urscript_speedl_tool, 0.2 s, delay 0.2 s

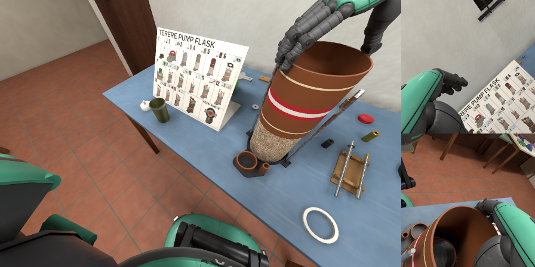R 212 141 245, -2 100 0, -100 -2 -6, 96, tips 15 -21 117, 21 119 115, 4 118 119, -12 114 117, -28 111 97. L -246 -23 348, 29 93 22, -75 36 -55, 96, tips 15 12 123, 21 -106 124, 4 -106 125, -13 -107 122, -28 -104 102. Base. Head 19 41. Camera 449, -6 81 58, 100 8 0

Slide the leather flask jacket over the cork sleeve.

speedl(in_tool([0.006, -0.002, 0.142, 0.00, 0.00, 0.00]), a=5) # right
rq_move(0) # right
set_thumb([0.000, 0.000, 0.000]) # right
set_index([0.000, 0.000, 0.000]) # right
set_middle([0.000, 0.000, 0.000]) # right
set_ring([-0.003, 0.005, -0.001]) # right
set_little([0.000, 0.000, 0.000]) # right
speedl(in_tool([0.000, 0.000, 0.000, 0.00, 0.00, 0.00]), a=5) # left
rq_move(0) # left
set_thumb([0.000, 0.000, 0.000]) # left
set_index([0.000, 0.000, 0.000]) # left
set_middle([0.000, 0.000, 0.000]) # left
set_ring([0.000, 0.000, 0.000]) # left
set_little([0.000, 0.000, 0.000]) # left
set_base([0.000, 0.000, 0.00])
set_head([0.00, 0.00])
